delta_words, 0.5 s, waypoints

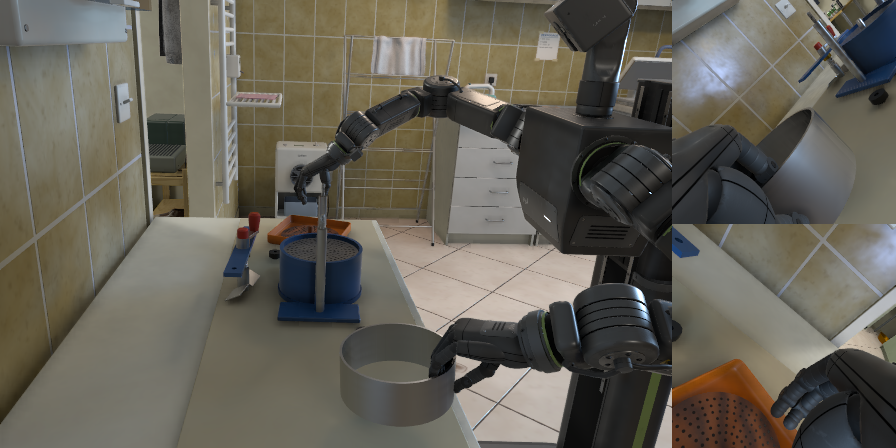R -41 372 1256, -6 100 -4, -100 -6 -1, 24, tips 13 21 105, 18 58 105, 3 57 105, -11 58 102, -24 59 92. L 155 385 566, -35 92 18, 82 39 -43, 0, tips 13 -28 105, 18 -41 105, 3 -40 104, -10 -42 102, -23 -53 91. Base. Camera 1275, 1 32 95, 100 -4 0

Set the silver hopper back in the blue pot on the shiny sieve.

R right 0 tipaway 0 open 1t499500500i500500500m500500500r500500500l500500500 L left 68 up 137 away 142 ccw 7 tipleft 1 close 1t501482494i499508497m500502499r500502499l500501500 B500500500
